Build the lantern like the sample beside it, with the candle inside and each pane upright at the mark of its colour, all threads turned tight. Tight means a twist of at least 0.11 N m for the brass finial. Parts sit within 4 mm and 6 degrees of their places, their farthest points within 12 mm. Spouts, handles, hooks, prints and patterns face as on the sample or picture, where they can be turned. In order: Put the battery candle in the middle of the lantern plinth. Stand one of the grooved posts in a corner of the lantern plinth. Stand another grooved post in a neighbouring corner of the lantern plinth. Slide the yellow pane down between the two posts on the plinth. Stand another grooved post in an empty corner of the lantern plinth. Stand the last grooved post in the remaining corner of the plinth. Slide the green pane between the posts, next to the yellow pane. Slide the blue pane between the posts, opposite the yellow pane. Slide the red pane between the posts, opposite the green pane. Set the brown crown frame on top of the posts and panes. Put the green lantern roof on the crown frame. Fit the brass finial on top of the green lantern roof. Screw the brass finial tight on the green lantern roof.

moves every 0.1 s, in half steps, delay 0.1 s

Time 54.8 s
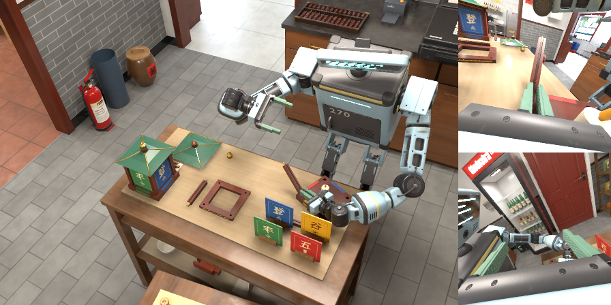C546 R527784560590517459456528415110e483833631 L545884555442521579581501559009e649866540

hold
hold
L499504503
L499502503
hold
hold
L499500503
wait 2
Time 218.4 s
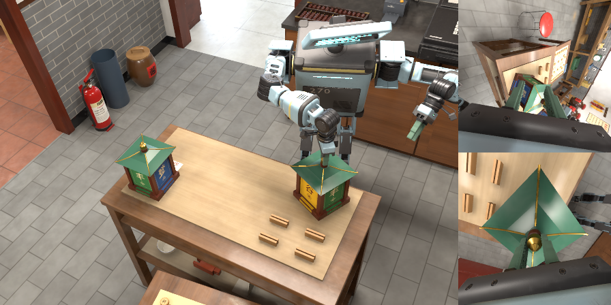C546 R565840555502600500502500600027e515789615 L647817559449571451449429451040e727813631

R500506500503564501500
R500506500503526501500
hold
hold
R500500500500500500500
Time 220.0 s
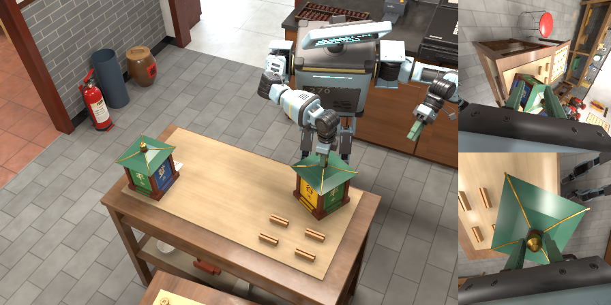C546 R565840555502600501533499594037e516787616 L647817558449571451449429451040e727812631

R502500499500394500500
R502500499499394498500
R500500500499394498500
R498500501498394501500
R500500500498396501500
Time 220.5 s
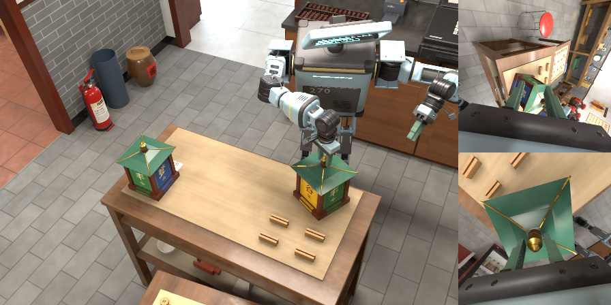C546 R565840555502600501440500580037e516790615 L647817558449571451449429451040e727813631

R500500500499394498500
R500500500499394498500
R500500500498394501500
R500500500498394501500
R500500500500394500500
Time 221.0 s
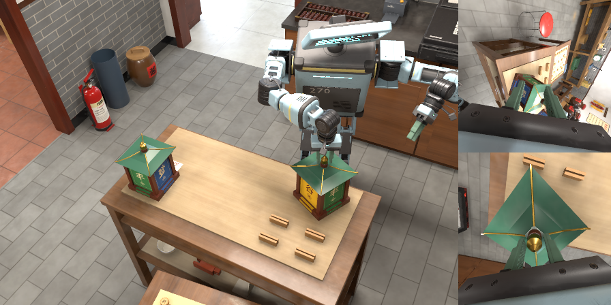C546 R565840555501600500400501494037e515793614 L647817558449571451449429451040e727813631

R500500500500394500500
R500500500499392498500
R500502500499394498500
R500502500500396500500
R500500500498394501500
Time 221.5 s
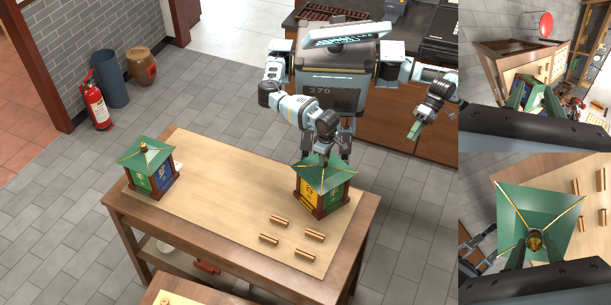C546 R565841556502600501450502414037e515795613 L647817558449571451449429451040e727813631

R500498500498392501500
R500500500499394498500e500498500
R500500500500394500500
R500500500500394500500
R502502499500392500500
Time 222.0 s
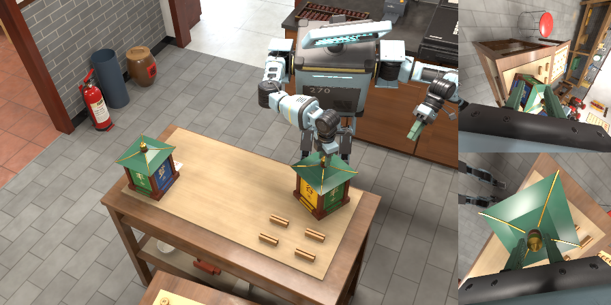C546 R565840556501600501545500411037e515796613 L647817558449571451449429451040e727812631

R499500498499398498500
R500500500499430498500
hold
hold
hold
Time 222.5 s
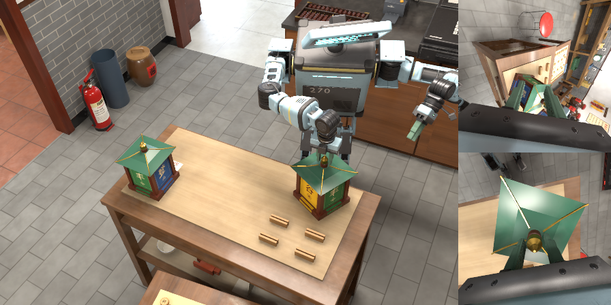C546 R565840555502600501588499453037e515797613 L647817558449571451449429451040e727812631

R500500500500500500463
hold
hold
hold
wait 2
R500500500500516500500
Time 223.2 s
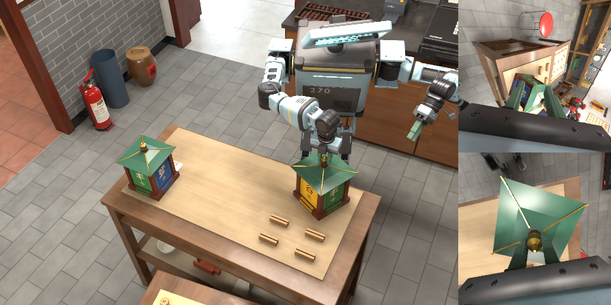C546 R565841555502600501588499453027e515797613 L647817558449571451449429451040e727812631

R500500500501556502500
R500500500501590502500
R500500500501604502500
R500500500501608502500
R500500500503606501500
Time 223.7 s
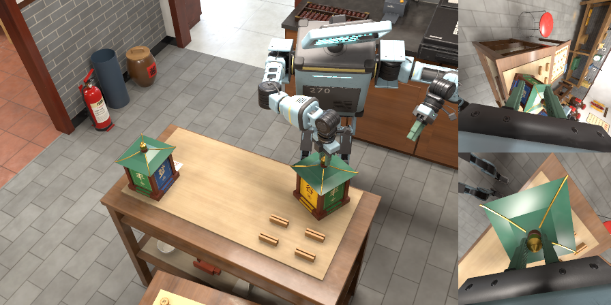C546 R565841555502600501540500408027e515797613 L647817558449571451449429451040e727812631

R498500501502606499500
R498500501500606500500
R498500501503606501500
R500500500503606501500e505488502
R500500500502608499500
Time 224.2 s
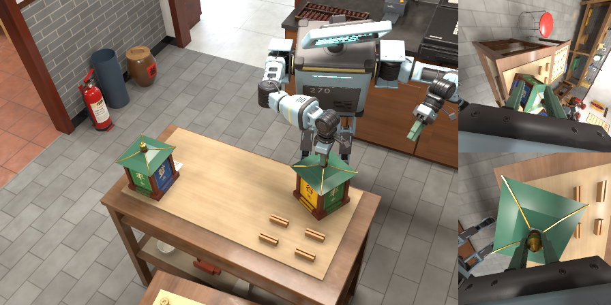C546 R565841555501600500445501416027e515796613 L647817558449571451449429451040e727812631

R500500500502606499500
R501500502502604499500
R501500502502606499500
R500500500502606499500
R500500500502606499500
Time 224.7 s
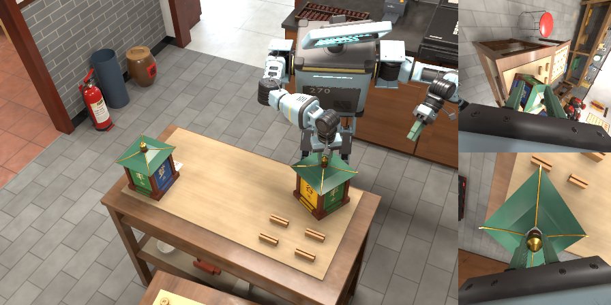C546 R565841555501600500400501499027e515793614 L647817558449571451449429451040e727812631

R500500500502606499500
R500500500502606499500
R500500500502606499500e503486503
R500500500502606499500
R500500500500608500500
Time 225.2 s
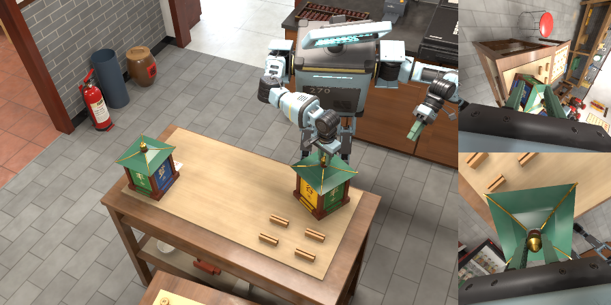C546 R565841555502600501444500583027e515791614 L647817558449571451449429451040e727812631

R500500500500606500500
R500500500502604499500
R500500500503606501500
R500500500503590501500
R500500500502550499500
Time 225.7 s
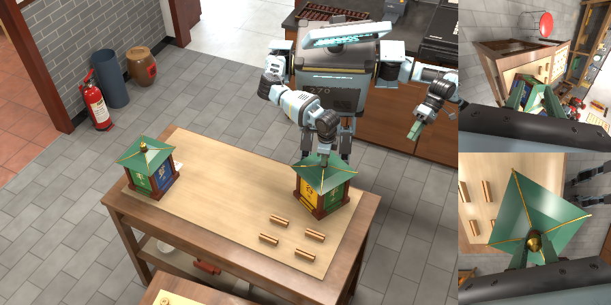C546 R565841555501600500537499593027e516788615 L647817558449571451449429451040e727812631

hold
hold
R500500500502500499510
hold
hold
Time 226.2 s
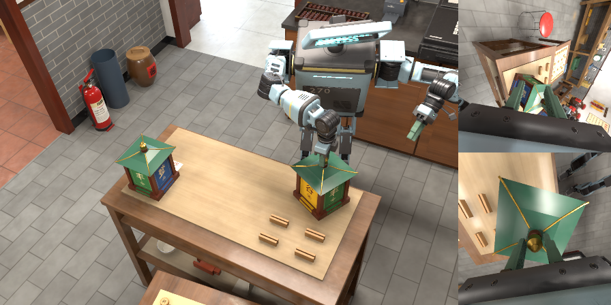C546 R565841555502600501550499587037e516787615 L647817558449571451449429451040e727812631

hold
R501500502500496500500
R501500502500464500500
R500500500498422501500
R499502498498398501500
R500502500500394500500
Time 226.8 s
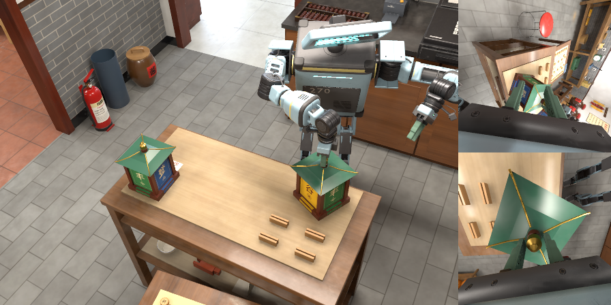C546 R565841555502600501524499597037e516788615 L647817558449571451449429451040e727812631

R500500500500394500500
R500498500499394498500
R500500500499392498500
R500500500498394501500
R500500500498394501500
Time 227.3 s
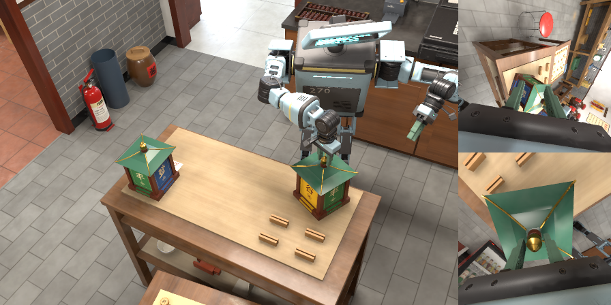C546 R565841555502600501432501573037e515792614 L647817558449571451449429451040e727812631

R500500500500394500500
R500502500500394500500
R500500500499392498500
R500500500499394498500e496500501
R500500500497392499500
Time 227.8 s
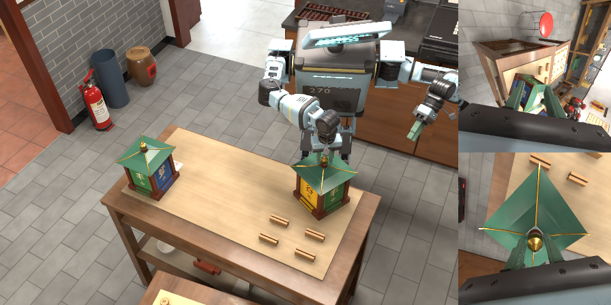C546 R565841556502600501401502483037e515794614 L647817558449571451449429451040e727812631

R500500500498392501500
R500500500500394500500
R500500500500394500500
R500500500500394500500
R500500500499392498500
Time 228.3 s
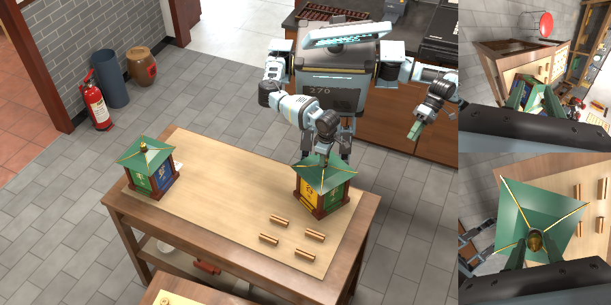C546 R565841556501600501460501408037e515795613 L647817558449571451449429451040e727813631

R500500500499392498500
R500500500498394501500
R500500500498394501500
R500500500500394500500
R500500500500396500500
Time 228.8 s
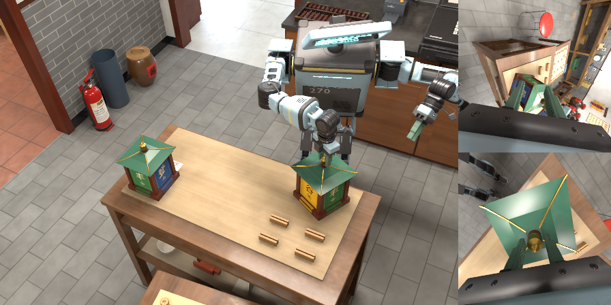C546 R565841556501600500555500417037e515797613 L647817558449571451449429451040e727813631

R500500500500428500500
R500500500500470500500
hold
hold
R500500500500500500463
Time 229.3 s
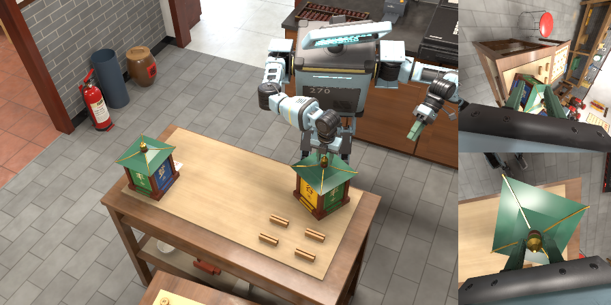C546 R565841556502600501590499456037e515798613 L647817558449571451449429451040e727813631

hold
hold
hold
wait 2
R500500500500518500500
R500500500500558500500
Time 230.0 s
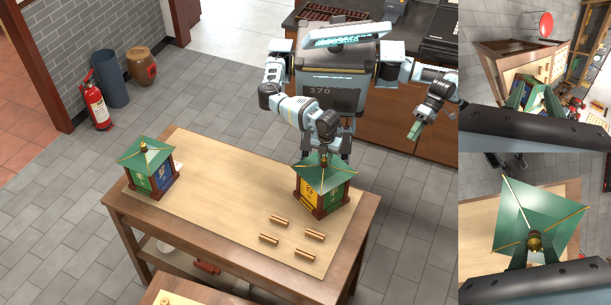C546 R565841556502600501590499456027e515798613 L647817558449571451449429451040e727813631

R500500500500592500500
R500500500500604500500
R500500500502606499500e501488502
R500500500502606499500
R498500501501606502500
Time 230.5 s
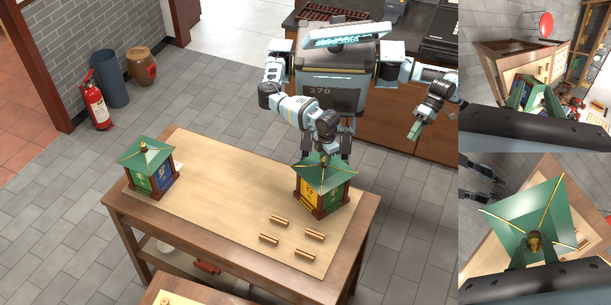C546 R565841555502600501533500405027e515797613 L647817558449571451449429451040e727813631

R498500501503608501500
R498500501502606499500
R500500500502606499500
R500500500503608501500
R500502500502606499500
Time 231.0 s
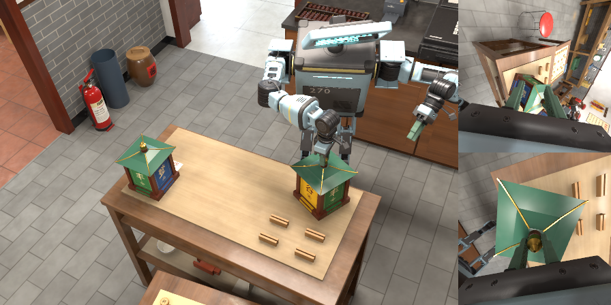C546 R565841555502600500439501421027e515795613 L647817558449571451449429451040e727813631

R501500502502606499500
R501500502502606499500
R501502502502608499500
R501502502502608499500
R501502502502606499500
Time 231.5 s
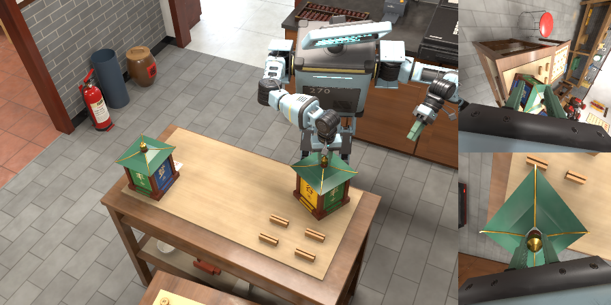C546 R565841555501600500400501508027e515793614 L647817558449571451449429451040e727813631

R501502502502606499500e503486503
R501502502502606499500
R502502499502606499500
R502502499502608499500
R500502500502606499500
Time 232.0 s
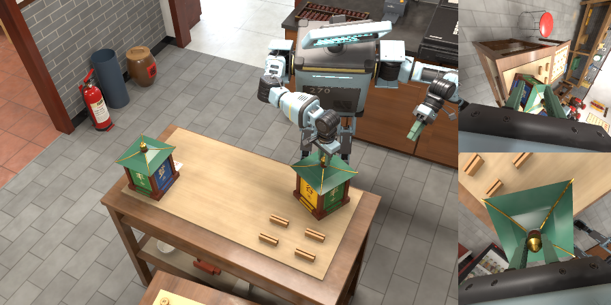C546 R565841555501600500452500588027e516790615 L647817558449571451449429451040e727812631

R500502500502606499500
R500502500502606499500
R500502500502592499500
R500502500502550499500
R500502500502516499500
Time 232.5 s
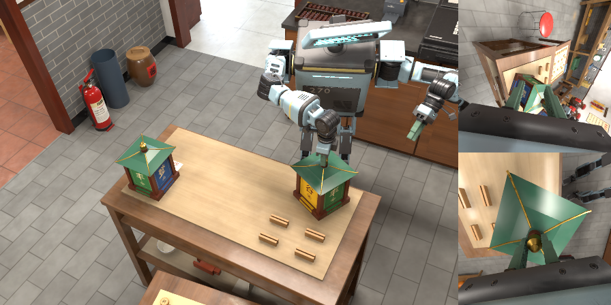C546 R565841556502600500543499590027e516788615 L647817559449571451449429451040e727812631

hold
hold
R500502500502498499510
hold
hold
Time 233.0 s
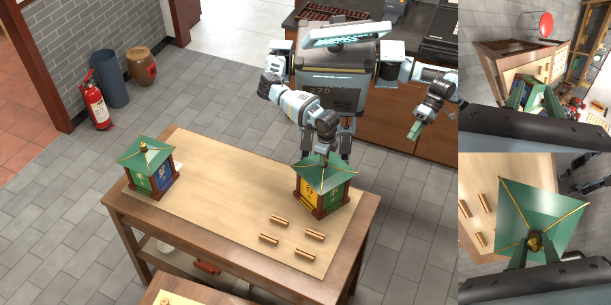C546 R565841556502600500550499587037e516788615 L647817558449571451449429451040e727812631

hold
R500498500500484500500
R500500500498442501500
R500500500498406501500
R500500500500392500500
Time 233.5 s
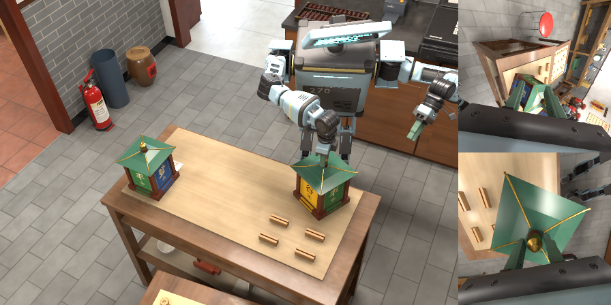C546 R565841556502600500533499595037e516788615 L647817558449571451449429451040e727812631

R499500498500392500500
R502500499500392500500
R500500500500392500500
R500500500497392499500
R500500500497392499500
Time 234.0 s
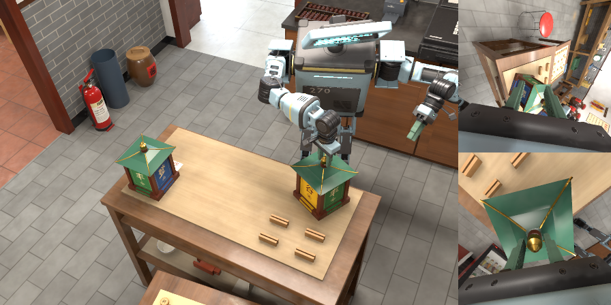C546 R565841555501600501438500578037e516792614 L647817558449571451449429451040e727812631

R500500500500392500500
R500500500500392500500
R500500500499392498500
R500500500499392498500
R500500500498392501500e500500500
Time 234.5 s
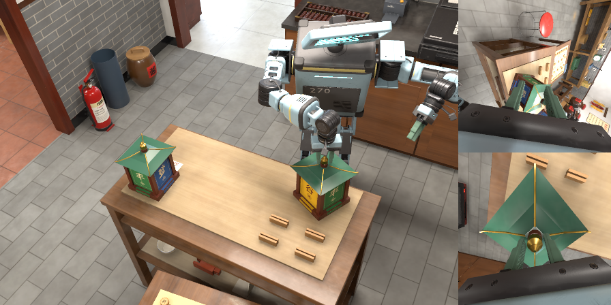C546 R565841555502600501401502489037e515794614 L647817558449571451449429451040e727812631

R500500500498392501500
R500500500500392500500
R500502500500392500500
R500500500499392498500
R500498500499392498500
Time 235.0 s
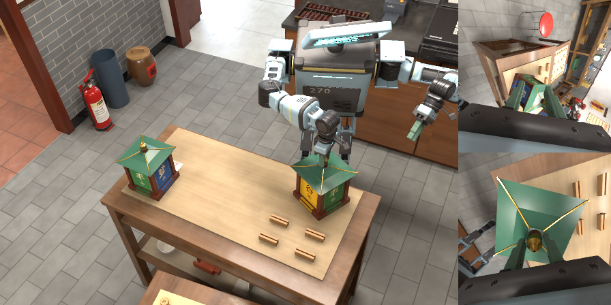C546 R565841556501600501456501410037e515795613 L647817558449571451449429451040e727812631

R500500500500390500500
R500502500498392501500
R500500500497392499500
R500500500500392500500
R500500500500390500500
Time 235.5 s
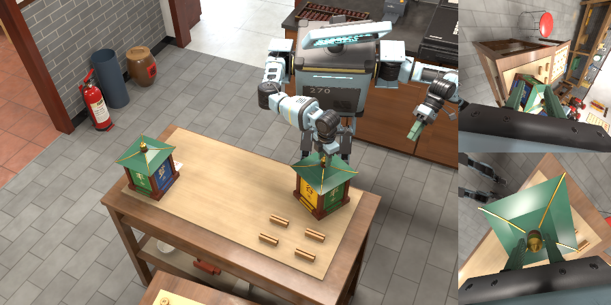C546 R565841556502600500552499415037e514797613 L647817558449571451449429451040e727812631

R502500499500390500500
R500500500500392500500
R500500500500410500500
R500500500500450500500
R500500500500484500500
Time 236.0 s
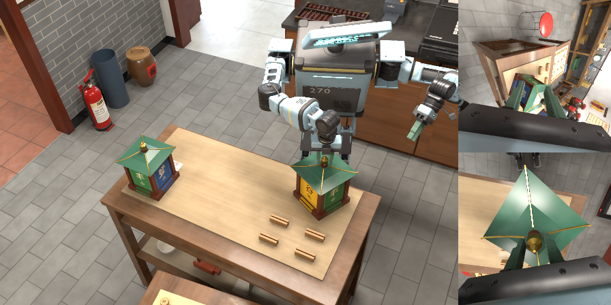C546 R565841555501600501600499495037e515799613 L647817558449571451449429451040e727812631

hold
hold
R500500500500502500495
hold
hold
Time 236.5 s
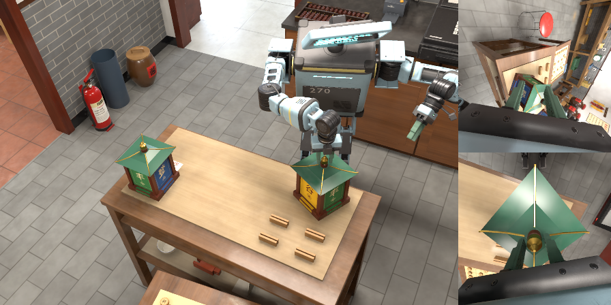C546 R565841555501600501600499502037e515799613 L647817558449571451449429451040e727812631

hold
hold
hold
R500500500500500500495
hold
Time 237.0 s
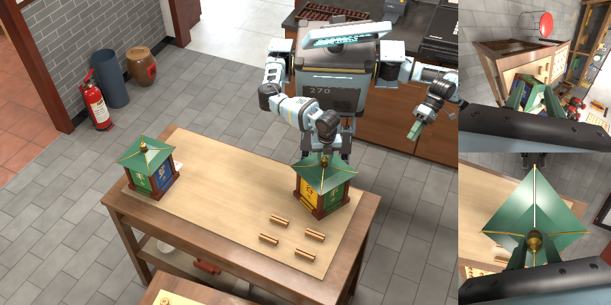C546 R565841555501600501600499501028e515799613 L647817558449571451449429451040e727812631

R500500500500500500495
hold
R500500500500500500495
hold
R500500500500514500504
R500500500500554500500
R500500500500586500500
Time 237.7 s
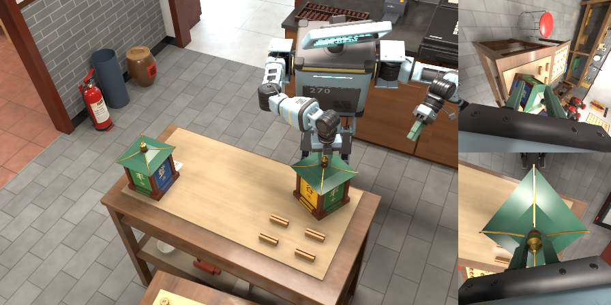C546 R565841555501600501600499497027e515799613 L647817558449571451449429451040e727812631

R500500500500600500500
R500500500500602500500e497488503
R500502500500600500500
R500502500502600499500
R499502498502600499500
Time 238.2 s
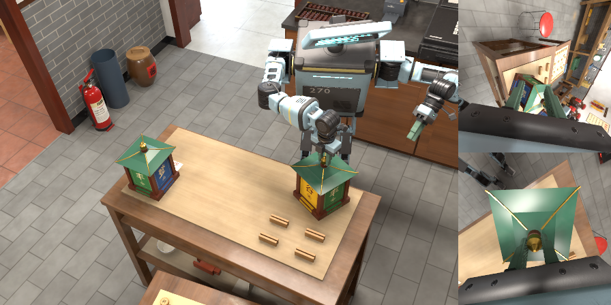C546 R565841555502600500562499421027e515797613 L647817558449571451449429451040e727813631

R499502498503602501500
R500502500503602501500
R500502500503602501500
R500502500503602501500
R500502500502602499500
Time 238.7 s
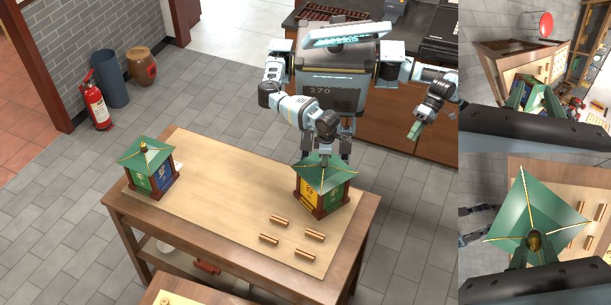C546 R565841555502600500473501404027e515796613 L647817558449571451449429451040e727813631

R500502500502600499500
R499502498502602499500
R499502498502602499500
R500502500502600499500
R500502500502602499500e503488501
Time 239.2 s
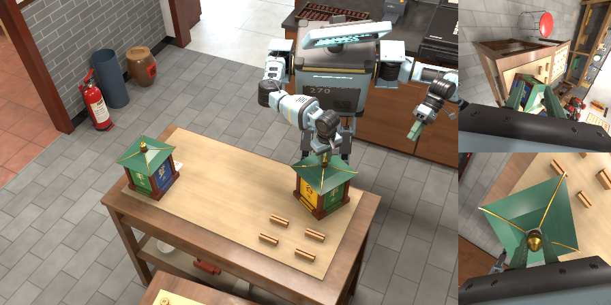C546 R565841555502600500406502465027e515795614 L647817559449571451449429451040e727813631

R500502500502600499500
R500502500502600499500
R499502498503602501500
R499502498503602501500
R499502498501596502500
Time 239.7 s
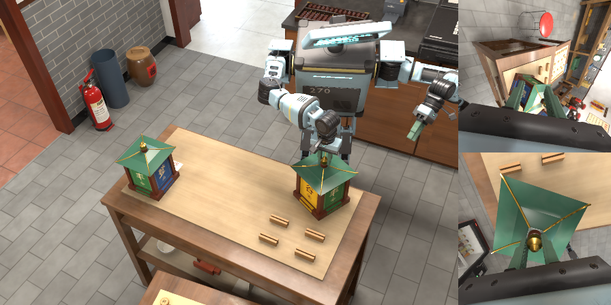C546 R565841555502600501417501555027e515792614 L647817558449571451449429451040e727813631

R499502498501580502500
R499502498501568502500
R500502500501564502500
R500502500502562499500
R500502500502562499500
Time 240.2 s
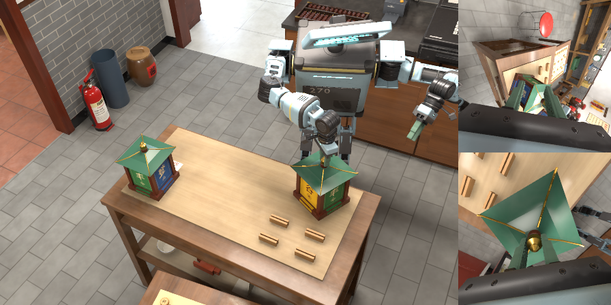C546 R565841555501600500475500597027e516790614 L647817558449571451449429451040e727813631

R500502500500554500500
R500502500500532500504
hold
hold
hold
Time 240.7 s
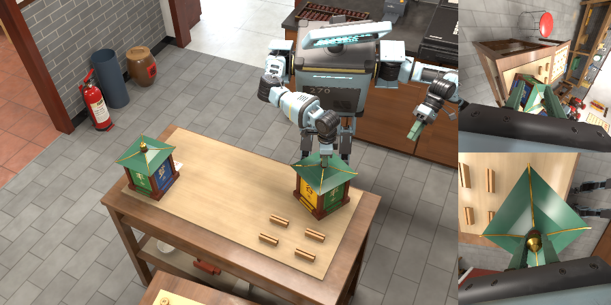C546 R565841555502600500511499599028e516790615 L647817558449571451449429451040e727813631

hold
R500502500500502500521
hold
hold
R500498500
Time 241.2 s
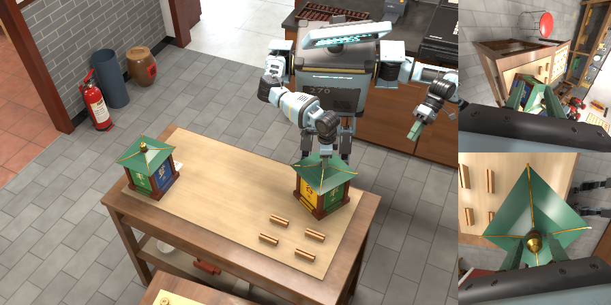C546 R565841555502600500512499599048e516790615 L647817558449571451449429451040e727813631

hold
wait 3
R500482500
R501462502
R497442510
R494436522
